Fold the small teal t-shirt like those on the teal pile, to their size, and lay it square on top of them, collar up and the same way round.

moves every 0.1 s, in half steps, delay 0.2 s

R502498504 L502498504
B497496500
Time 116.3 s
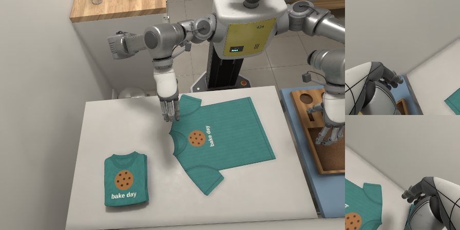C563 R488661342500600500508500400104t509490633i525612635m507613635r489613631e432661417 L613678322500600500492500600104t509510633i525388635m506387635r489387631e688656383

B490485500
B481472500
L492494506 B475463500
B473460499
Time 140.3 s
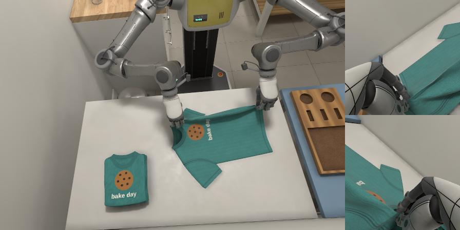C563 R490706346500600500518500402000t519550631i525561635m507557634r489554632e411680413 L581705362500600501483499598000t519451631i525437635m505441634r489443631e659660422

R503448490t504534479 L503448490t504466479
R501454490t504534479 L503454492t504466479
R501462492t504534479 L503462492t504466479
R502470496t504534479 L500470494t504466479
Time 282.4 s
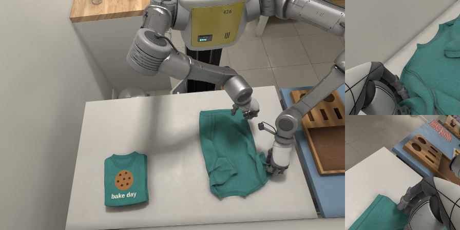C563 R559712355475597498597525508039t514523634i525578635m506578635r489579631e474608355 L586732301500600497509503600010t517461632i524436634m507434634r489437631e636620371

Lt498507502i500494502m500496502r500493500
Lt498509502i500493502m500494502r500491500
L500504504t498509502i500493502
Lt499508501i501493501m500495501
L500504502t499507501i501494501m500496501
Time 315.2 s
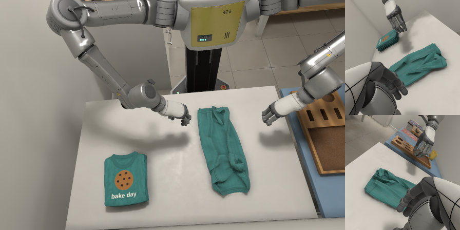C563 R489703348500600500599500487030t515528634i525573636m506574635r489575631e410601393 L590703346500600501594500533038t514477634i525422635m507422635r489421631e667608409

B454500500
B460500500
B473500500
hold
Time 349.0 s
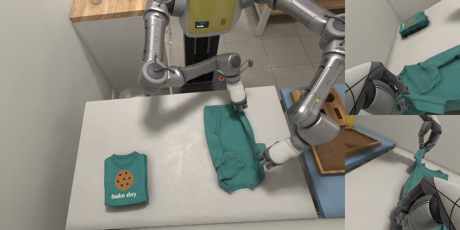C563 R565723372527596502508500400000t519553630i527563636m506562634r489557632e465659373 L575706301501600500588499548000t519449631i528438635m507438635r489444631e631637390

Rt504531480 L490496503t504466479
Rt504531480 Lt504466479
Rt504531480 Lt504466479
Rt504531480 Lt504466479
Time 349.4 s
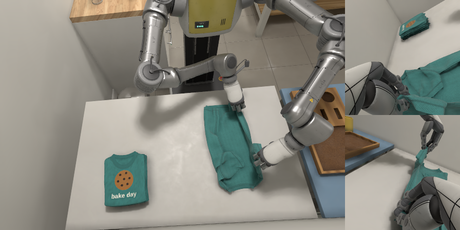C563 R564723372529596502508500400000t519553630i527563636m506562634r489557632e463660373 L571705301501600500588499548000t519449631i528438635m507438635r489444631e629637389

Rt504531480 L500498502t504466479
Rt504531480 Lt504466479
Rt504531480 Lt504466479
R498498502500500498500t504531480 L494498504500502498500t504466479
R494498502500500496500t504531480 L488500503t504466479
R490498501500500494500t504531480 L478502500502502498500t504466479e469500487
R488500501498500494500t504531480 L468504499502502496500t504466479e459500483
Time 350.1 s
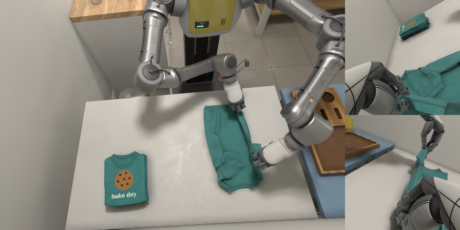C563 R564723372530595503508500400000t519553630i527563636m506562634r489557632e462660373 L570705301501600500588499548000t519449631i528438635m507438635r489444631e628637389

R486502499499500492500t504531480 L460508499503502492500t504466479i492526488e451508480
R484500501501500490500t504531480 L454516498505504490500t504466479
R484502501501500488500t504531480 L452520496505504490500t504466479
R484502501501500488500t504531480 L450524496505504490500t504466479
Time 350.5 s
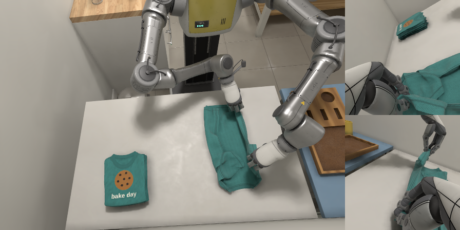C563 R562723371535594502508499400000t519553630i527563636m506562634r489557632e456663374 L564707300505600503589494546000t519449631i528438636m507438635r489444631e619637385

R486506501501500488500t504531480 L452530498505506488500t504466478
R486506499501500488500t504531480 L456536498505506486500t504466478
R486508501501500490500t504531480 L462538499503504488500t504466478
R490508501501500492500t504531480e477508508 L468536499503502490500t504466479
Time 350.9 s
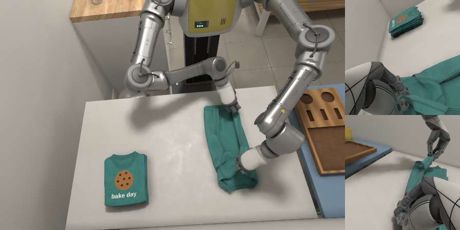C563 R559724371543590503508500400000t519553630i527563636m506562634r489557632e449667377 L553714299514599507590485542000t519449631i528438636m507438635r489444631e604642381

R494508502500500494500t504531480e483506507 L480532502503500490500t504466479
R496506502t504531480e488508505 L486526503503500492500t504466478
R496504502t504531480 L492518503t504466478
Rt504531480 L496512506500500498500t504466478
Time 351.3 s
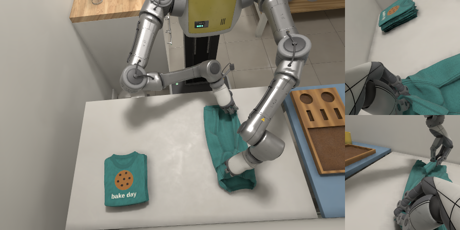C563 R557726371548588504508500400000t519553630i527563636m506562634r489557632e445669379 L548722298521597510589477540000t519449632i528438636m507438635r489444631e591648380

R500500502t504531480 L500504504t504466478
Rt504531480 Lt504466478
Rt504531480 Lt504466478
Rt504531480 Lt504466478
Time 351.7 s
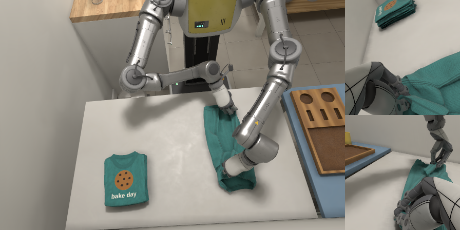C563 R556727371548588504508500400000t519553630i527563636m506562634r489557632e444670379 L546725298522597510588475540000t519449631i528438636m507438635r489444631e589650381

Rt504531480 Lt504466478
Rt504531480 Lt504466478
R504500502t504531480 L501496508t504466478
Rt504531480 L503496508t504466478
Rt504531480 L505496506t504466478
R502498502t504531480 Lt504466478
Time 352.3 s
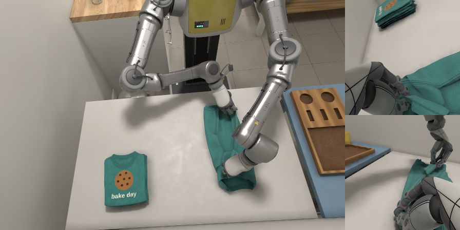C563 R557727371548588504508500400000t519553630i527563636m506562634r489556632e445670379 L546724298522597510588475540000t519449631i528438636m507438635r489444631e590650380

Rt504531480 Lt504466478
Rt504531480 Lt504466478
Rt504531480 Lt504466478
Rt504531480 L504498506t504466478
R502498504500500504500t504531480 L509498507498500504500t504466478
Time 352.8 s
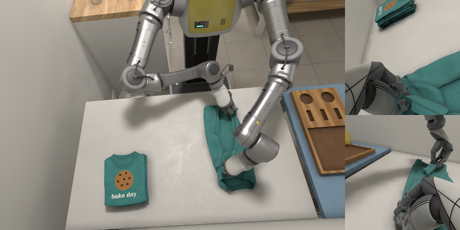C563 R557727371548588504508500400000t519553630i527563636m506562634r489556632e445670379 L547724298522597510588475540000t519449631i528438636m507438635r489444631e590650380

R506500504499500508500t504531480 L516498505495500508500t504466478
R510500505499500514500t504531480 L524502504495500512500t504466478e536504503
R510500505499500518500t504531480 L522506504495500516500t504466478e538506505
R508502505499500518500t504531480 L516510503495500514500t504466478
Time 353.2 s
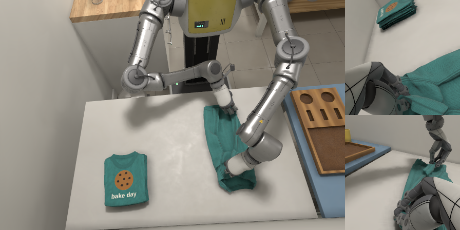C563 R557727371543590503508500400000t519553630i527563636m506562634r489556632e449668377 L549725298517598508589481541000t519449631i528438636m507438635r489444631e597649381

R506502502499500516500t504531480 L508510505495500510500t504466478
R504502502499500514500t504531480 L502508504t504466478
Rt504531480 L500506504498500502500t504466478
R500500502500500504500t504531480 Lt504466478
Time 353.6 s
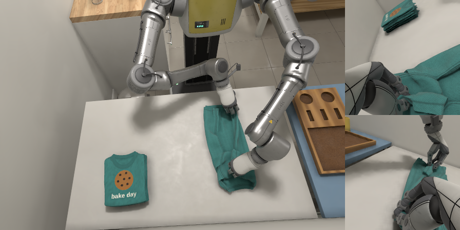C563 R558728372531595503508500400000t519553630i527563636m506562634r489556632e456664375 L551727298510599505590489541000t519449631i528438636m507438635r489444631e603650381

Rt504531480 Lt504466478
Rt504531480 Lt504466478
Rt504531480 Lt504466478
Rt504531480 Lt504466478
Rt504531480 Lt504466478
Rt504531480 L500500504t504466478
Rt504531480 Lt504466478
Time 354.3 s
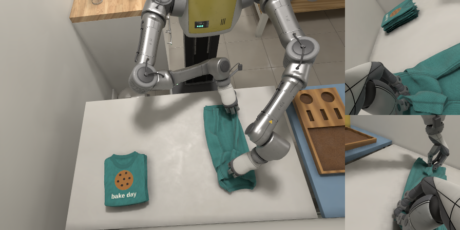C563 R558728372530595503508500400000t519553630i527563636m506562634r489556632e457664374 L551728298510599504590489541000t519449631i528438636m507438635r489444631e604651381

Rt504531480 Lt504466478
Rt504531480 Lt504466478
Rt504531480 Lt504466478
Rt504531481 Lt504466479m498514494
R500498504t502524486i494477490m500491496r500502500 L496496502t503473484i493521490m499511495r499498500
R500498506t500507497i496487495m500495498r500503500 L492494501t500490496i495512496m500506498r500497500
R500494506t497487503i500498499m501502501r500508500 L490490503t498510502i499501499m501498500r500492500
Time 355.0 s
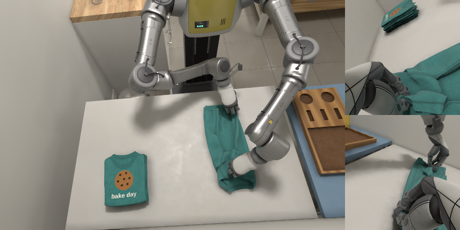C563 R558728372530595503508500400000t519553630i527564636m506562634r489557632e457664374 L551728298510599504590489541000t519449632i527438636m506439635r489444631e603651381

R500488504t496480504i503503499m501508501r500510500 L488486505t497517502i503497499m500493500r500490500
Rt496475503i502509499m501513501r500512500 L490488505t496522502i501492499m500488500r500490500
Rt497483501i501511500m500511500r500510500 L496494504t497517501i501490500m500489500r500490500
R500498502t499493500i500506500m500505500 Lt499507500i500494500m500494500
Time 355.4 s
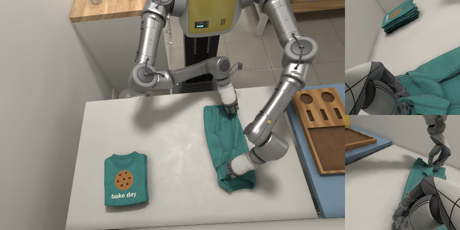C563 R558727372530595503508500400012t516537634i524566635m507567635r489566631e457663374 L549726298510599504590489541011t517462634i525435635m506435635r489435631e602650381

Rt500499500 Lt500501500i500498500m500499500
Rt500501500 Lt500498500
Rt500501500
Rt500499500i500502500m500502500r500502500 Lt500501500i500498500m500498500r500497500
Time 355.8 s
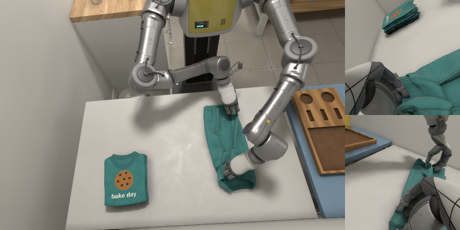C563 R558727372530595503508500400031t515527634i525574635m507574635r489574631e457663374 L549726298510599504590489541029t515472634i525427635m506427635r489427631e602650381

R500494502t499495500i500505500m500505500r500506500 L500494504500500502500t499505500i500494500m500494500r500494500
R500490502500500502500r500505500 L500490504t499506500
R500484502500500506500e510476495 L502482504500498502500
R502478502497500508500t500499500e513470493 L502476504498498504500
R500472502497500508500e512470495 L502470504498498506500
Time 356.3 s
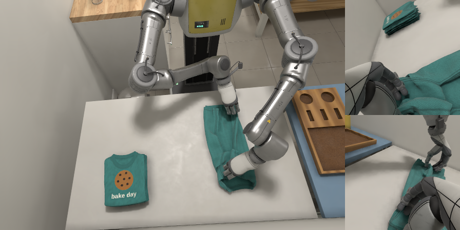C563 R558726372529596503508500400040t514523634i525578635m507579635r489579632e458660374 L549725298509600504591490541039t514477634i525422635m507422635r489421631e603649381

R498468500499500510500e512466495 L504466504498496506500
R496466498499498512500e508460495 L504464504498494506500
R492466497499498512500e504460496 L505464506498492504500
R480464494499494512500e490454499 L513464511498490504500
